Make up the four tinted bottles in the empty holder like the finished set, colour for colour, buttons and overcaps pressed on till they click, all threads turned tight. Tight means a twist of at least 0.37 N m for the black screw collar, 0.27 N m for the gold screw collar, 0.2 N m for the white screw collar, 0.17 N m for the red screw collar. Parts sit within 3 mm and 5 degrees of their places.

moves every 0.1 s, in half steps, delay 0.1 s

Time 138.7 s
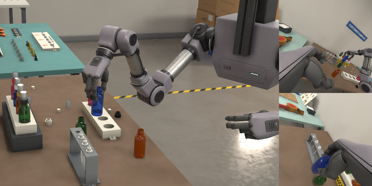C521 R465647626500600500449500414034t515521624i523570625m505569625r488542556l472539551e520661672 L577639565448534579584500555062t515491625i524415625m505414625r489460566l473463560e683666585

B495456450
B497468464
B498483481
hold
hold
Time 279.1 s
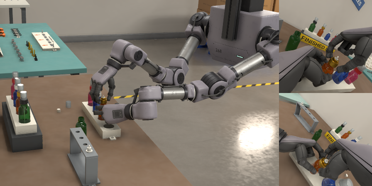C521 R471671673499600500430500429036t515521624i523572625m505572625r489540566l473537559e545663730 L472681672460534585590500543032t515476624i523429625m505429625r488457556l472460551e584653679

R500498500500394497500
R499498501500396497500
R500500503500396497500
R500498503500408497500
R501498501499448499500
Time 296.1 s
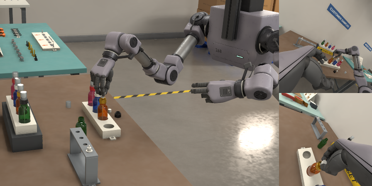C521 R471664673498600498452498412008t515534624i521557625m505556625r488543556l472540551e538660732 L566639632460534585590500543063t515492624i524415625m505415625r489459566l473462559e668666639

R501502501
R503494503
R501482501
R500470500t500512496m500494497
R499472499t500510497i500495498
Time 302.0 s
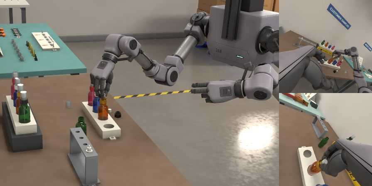C521 R471666673498600499452498412010t515533623i522560625m505557625r488543555l472540551e539661732 L566639633460534585590500543063t515492624i524415625m505415625r489459566l473462559e668666639

Rt500493501i501508500m500511501r500497506l501498505
Rt500496501i500504500m500508501r500498507l501497506
R500500500i500500501m500501501r500498506l500498505
Rm500498500r500500505l500500504
Ri500499500r500500503l500500502
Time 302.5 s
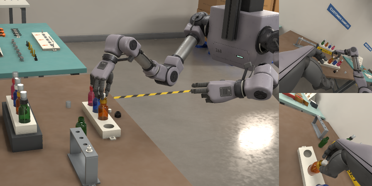C521 R471667673498600499452498412024t515527624i522566626m505567626r489540563l473537557e539661732 L566639633460534585590500543063t515492624i524415625m505415625r489459566l473462559e668666639

Rr500500502
R500498500l500500501
R500488500
R500476503t500498500i500502500m500502500
R498462517t500495500i501506500m500506500
R496452537t500493500i501507500m500507500
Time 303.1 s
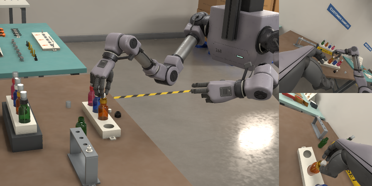C521 R472664673498600499452498412024t515527624i522566625m505566625r489540566l473538560e538660732 L566639633460534585590500543063t515492624i524415625m505415625r489459566l473462559e668666639

R491456563
R488464587
R488478601m500501500
R487490608501500499500
R486498610
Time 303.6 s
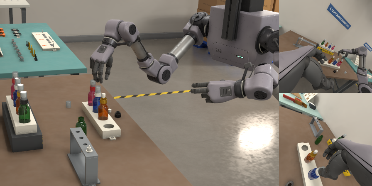C521 R469654692498600498452498412037t515521624i523573625m505573625r489540566l473538560e530662741 L566639632460534585590500543063t515492624i524415625m505415625r489459566l473462559e668666639

R486504607
R486516604501500499500
R486530604
R487546597
R489560588501500499500
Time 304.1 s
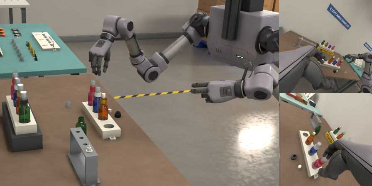C521 R465657720498600499452499412038t515520624i523573625m505573625r489540566l473538560e520669773 L566639632460534585590500543063t515492624i524415625m505415625r489459566l473462559e668666639

R492572577
R491580571500500497500
R493584564
R492582558
R495568544
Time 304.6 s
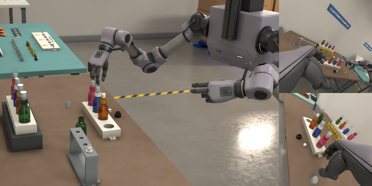C521 R462676742500600500452500412038t515520624i523573625m505573625r489540566l473538560e523669812 L566639633460534585590500543063t515492624i524415625m505415625r489459566l473462559e668666639

R494556533
R496534519
R499516507
hold
R500502500
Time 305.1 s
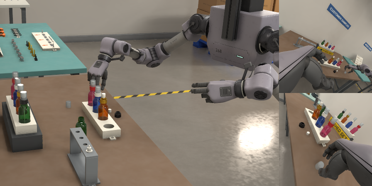C521 R461689749500600500452500412038t515520624i523573625m505573625r489540566l473538560e527667825 L566639633460534585590500543063t515492624i524415625m505415625r489459566l473462559e668666639

hold
hold
hold
R500508500
R500516500
R501524501
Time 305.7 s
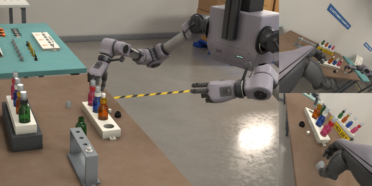C521 R461690750500600500452500412038t515520624i523573625m505573625r489540566l473538560e527667825 L566639633460534585590500543063t515492624i524415625m505415625r489459566l473462559e668666639

R501526501t500502500i500499500m500498500
R501518501t500505500i500495500m500495500
R500508500m500495500
Rt500504500i500495500m500495500
R500500500t500504500i500495500m500495500
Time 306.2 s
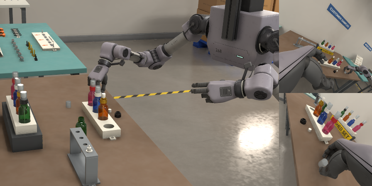C521 R462695750500600500452500412029t515525624i522569625m505569625r489540566l473538560e529670825 L566639633460534585590500543063t515492624i524415625m505415625r489459566l473462559e668666639

Ri500495500m500495500
Rt500504500i500495500m500495500
Rt500504500i500495500m500494500
Rt500499500i500495500m500494500
Rt500504499i500498499m500498499
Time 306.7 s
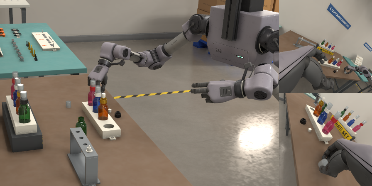C521 R462695750500600500452500412019t515527625i522562626m505561626r489540566l473538560e529670825 L566639633460534585590500543063t515492624i524415625m505415625r489459566l473462559e668666639

R500500500t501511497i500497498m500498497r500500498l500500498
R500492500t502517495i500496498m500496497r500500497
R500478500i500495498r500500497l500500497
R500454500t501513496i499493498m500493497r500500497
R500432500t501512497r500500497l500500498
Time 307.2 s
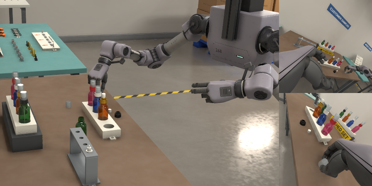C521 R462691750500600500452500412017t515530624i522563625m505562625r489540563l473538557e528668825 L566639632460534585590500543063t515492624i524415625m505415625r489459566l473462559e668666639

R500412500r500500497l500500498
R499398501
R499396501r500501497l500500498
R500400500
R501418499t501513496m500494498r500501498l500501498
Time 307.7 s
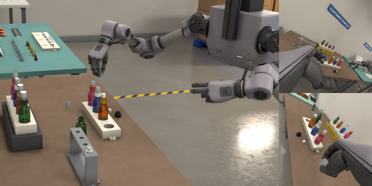C521 R462666750499600500452500412017t515530624i522562625m505561625r488541558l473538554e519656828 L566639633460534585590500543063t515492624i524415625m505415625r489459566l473462559e668666639

R501440499
R500470500r500501499l500501498
hold
R500500500
Rt502513497r500501499l500501499
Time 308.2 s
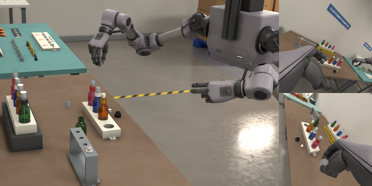C521 R462655750500600500452500412017t515530624i522562625m505562625r488542557l473539552e515651825 L566639633460534585590500543063t515492624i524415625m505415625r489459566l473462559e668666639

hold
B503504499
B506512497
B510520495
B514528493
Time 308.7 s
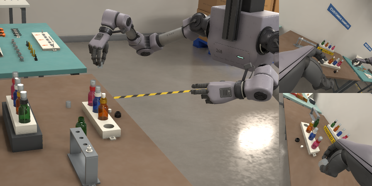C521 R462655748500600500452500413017t515530624i522562625m505562625r488543556l472540551e516651823 L566639630460534585591500542063t515492624i524415625m505415625r489459566l473462559e668666636

B518535491
B522541490
B525546488
B527552487
B530557486
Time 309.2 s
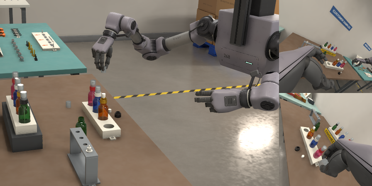C521 R468655730500600500448500414017t515530624i522562625m505562625r488543556l472540551e523651805 L567639608464534587592500539063t515492624i524415625m505415625r489459566l473462559e669666613

B531559485
B532560484
B531560485
B532560485
B531558485
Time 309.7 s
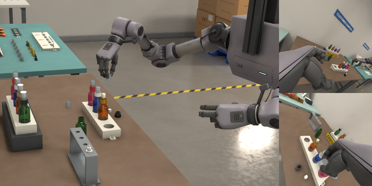C521 R476655700500600500443500418017t515530624i522562625m505562625r488543556l472540551e537651769 L567639572469534589595500533063t515492624i524415625m505415625r489459566l473462559e669666567

B529555486
B527552487
B525547488
B522542489
B518535491
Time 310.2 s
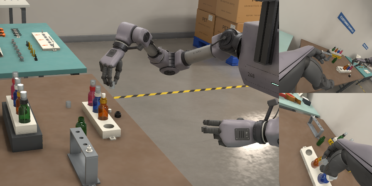C521 R480655676500600500439500421017t515530624i522562625m505562625r488543556l472540551e544651743 L565638544474534590596500528063t515492624i524415625m505415625r489459566l473462559e667666535

B515528492
B510519495
B506512497
hold
hold
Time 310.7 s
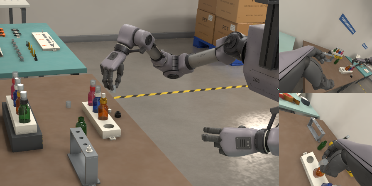C521 R482655669500600500438500422017t515530624i522562625m505562625r488543556l472540551e547651734 L564639535475534591596500526063t515492624i524415625m505415625r489459566l473462559e666666524

hold
hold
hold
R494498500500494500500
R487496505500488500500
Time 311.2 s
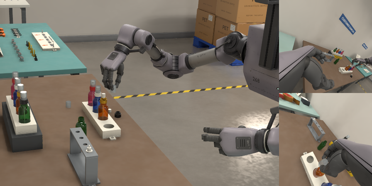C521 R481655669500600500438500421017t515530624i522562625m505562625r488543556l472540551e547651734 L564639536475534591596500526063t515492624i524415625m505415625r489459566l473462559e666666524

R478492509499478501500
R471490511499470501500
R467488513499468501500
R468490511499468501500
R479492508499476501500
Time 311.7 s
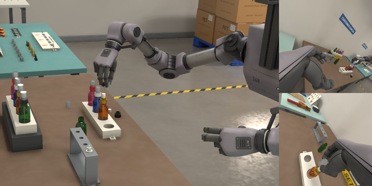C521 R474653672499600499459498409017t515530624i522562625m505562625r488543556l472540551e542650729 L564639536475534591596500526063t515492624i524415625m505415625r489459566l473462559e666666524

R487496505499486501500
R494498503501494501500
hold
R499500499500500500500
hold
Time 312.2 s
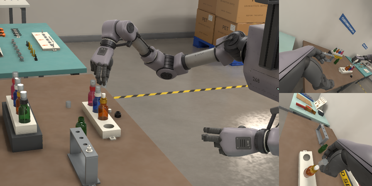C521 R472652673498600499468498405017t515530624i522562625m505562625r488543556l472540551e539649724 L564639536475534591596500526063t515492624i524415625m505415625r489459566l473462559e666666524

hold
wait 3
R500500503
hold
R500500503
hold
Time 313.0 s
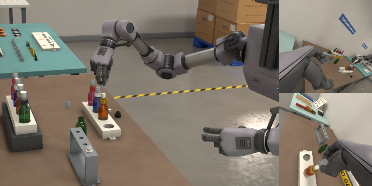C521 R472652673498600498468498405017t515530624i522562625m505562625r488543556l472540551e539649725 L564639536475534591596500526063t515492624i524415625m505415625r489459566l473462559e666666524

hold
R500512503493500502500
R503524506487500505500
R505538510480500506500
R505542510479500508500
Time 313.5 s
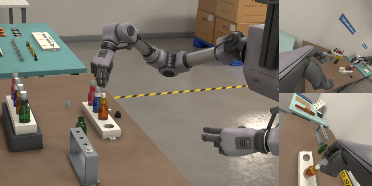C521 R472655674496600492468491406017t515530624i522562625m505562625r488543556l472540551e542648730 L564639536475534591596500526063t515492624i524415625m505415625r489459566l473462559e666666524

R503536508485500505500
R502526507492500503500
R500516503496500502500
R500508500
R500504500
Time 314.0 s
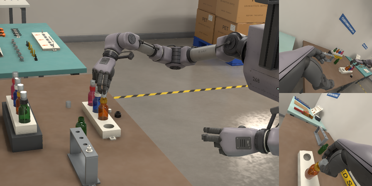C521 R472663675493598482469481407017t515530624i522562625m505562625r488543556l472540551e550643743 L564639536475534591596500526063t515492624i524415625m505415625r489459566l473462559e666666524

R500504500
R498502496
R497502492
R497502492507500498500
R497504494515500495500
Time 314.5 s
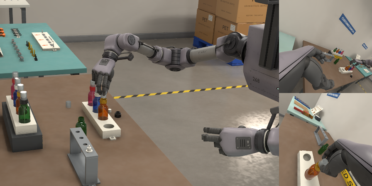C521 R472664674493598483469481407017t515530624i522562625m505562625r488543556l472540551e549645742 L564639536475534591596500526063t515492624i524415625m505415625r489459566l473462559e666666524

R498506493521500492500
R498506493524500492500
R500502497515500495500
hold
hold
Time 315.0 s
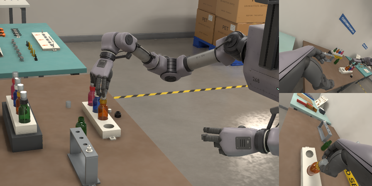C521 R472665673498600498468498405017t515530624i522562625m505562625r488543556l472540551e544653728 L564639535475534591596500526063t515492624i524415625m505415625r489459566l473462559e666666524

R500502500
hold
hold
Rt501511497i500494499m500495499
Rt501504499i500498499m500498499
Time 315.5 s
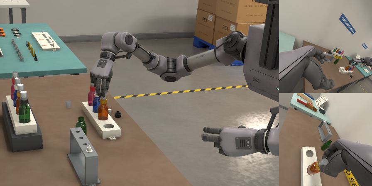C521 R472665673498600498468498405017t515530624i522562625m505562625r488543556l472540551e543653728 L564639536475534591596500526063t515492624i524415625m505415625r489459566l473462559e666666524

Rt500499500i500500499m500500499
Ri500501500m500501500
Rt500499500m500501500
R500500500i500501500m500501500
Rt500497500i500503500m500503500
Rt500493500i501507500m500508500r500499502l500499502
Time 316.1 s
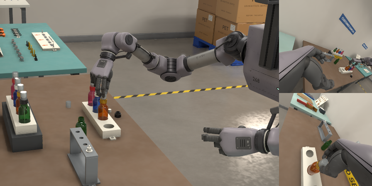C521 R472665673498600498468498405021t515528624i522564625m505564625r488543556l472540551e544653728 L564639536475534591596500526063t515492624i524415625m505415625r489459566l473462559e666666524

Rt500495500m500507500r500498506l500499504
Rm500504500r500497507l500499505
Ri500501500r500498506l500499505
R500498500r500500504l500499504
R500494500r500500503l500499503
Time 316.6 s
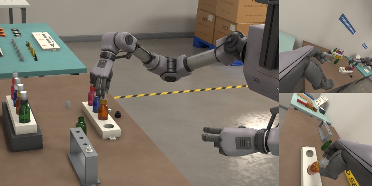C521 R472665673498600498468498405033t515522624i523571625m505571625r489540564l473538558e543653728 L564639536475534591596500526063t515492624i524415625m505415625r489459566l473462559e666666524

R500478503
R500460508501500499500l500500501
R500466524503500497500
R499486537503500497500
R500504530
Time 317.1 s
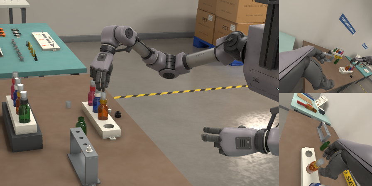C521 R472658677499600499468499405034t515522624i523571625m505571625r489540566l473538559e542650729 L564639536475534591596500526063t515492624i524415625m505415625r489459566l473462559e666666524

R502514513
R504520501
R507524498
R510530501
R514542502
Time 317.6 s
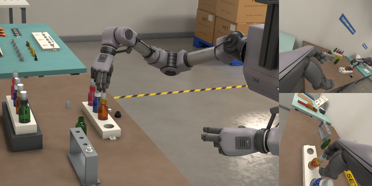C521 R472661679499600499468498405032t515522624i522569624m505570625r489540566l473538559e545648735 L563639536475534591596500526063t515492624i524415625m505415625r489459566l473462559e666666524

R519550504
R520558505i500504502
R520558505i500506504m500502501
R520552505i501510506m500503502
R514538505i501512506m500504502
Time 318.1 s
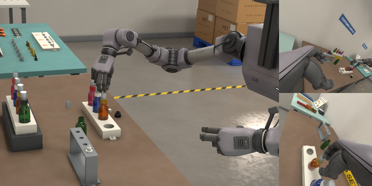C521 R472662679497600496468495405029t515522624i522564622m505569624r489540566l473538559e547646738 L562639536475534591596500526063t515492624i524415625m505415625r489459566l473462559e666666524

R507520504i501513506m500504502
R501506501i501514505m500503501
R496492499i501514504m500499500
R495488493i501513502
R498488490
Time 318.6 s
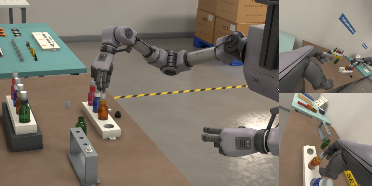C521 R472660680500600499468499405037t515522624i523578628m505572626r489540566l473538559e544648734 L564639536475534591596500526063t515492624i524415625m505415625r489459566l473462559e666666524

R499490477i500495498m500499499
R500498465i499491497
R500516470
R501528487t500501500i499494499m500499500
R500530500t500504500i500495500m500495500
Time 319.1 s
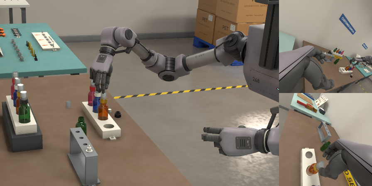C521 R472660673500600500468500405034t515522624i523571625m505570625r489540566l473538559e541652726 L564638535475534591596500526063t515492624i524415625m505415625r489459566l473462559e666666524

R500526503
R500516500t500504500i500495500m500495500
Rt500504500i500495500m500495500
Rt500504500i500495500m500495500
Rt500504500i500495500m500495500
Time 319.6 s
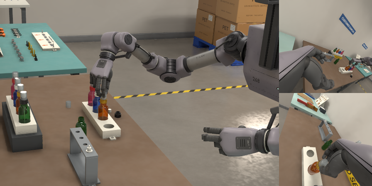C521 R472665673500600500468500405021t515528624i522564625m505563625r489540566l473538559e543654726 L564639536475534591596500526063t515492624i524415625m505415625r489459566l473462559e666666524

Rt500499500i500495500m500501500
R500500500t501505499i500498499m500498499
R500496500t501511497i500497498m500496498r500501498l500500498
R500490500t501512497m500495498r500500497
R500488500r500500497l500500497
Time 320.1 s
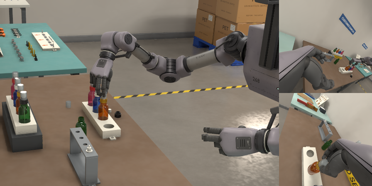C521 R472664673500600500468500405018t515529624i522562625m505562625r489540565l473538558e543654726 L564639536475534591596500526063t515492624i524415625m505415625r489459566l473462559e666666524

R499490501i500495499m500495498r500500497
R500494500r500500497l500500498
Rr500500497l500500498
hold
Rt501511497i500494498m500494498r500501497l500501498
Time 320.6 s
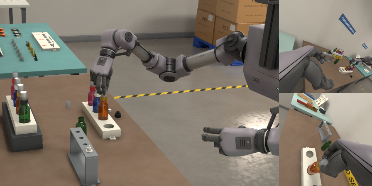C521 R472662673500600500468500405018t515529624i522562625m505562625r489540560l473538555e542653726 L564639536475534591596500526063t515492624i524415625m505415625r489459566l473462559e666666524

Rl500501498
Rr500501498l500501498
Rr500501498l500501498
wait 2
R500506500
R500512500
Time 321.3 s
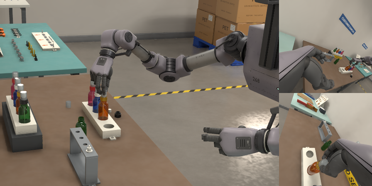C521 R472662673500600500468500405017t515529624i522562625m505561625r488542556l472539551e542653726 L564639536475534591596500526063t515492624i524415625m505415625r489459566l473462559e666666524

R500512500
R500510500t500509498i500496499m500496498r500501500l500501499
Rt500503499i500498499m500498499l500501500
Rt500499500i500501500m500501500r500499500l500499500
Rr500499500l500499501
Ri500501500m500501500
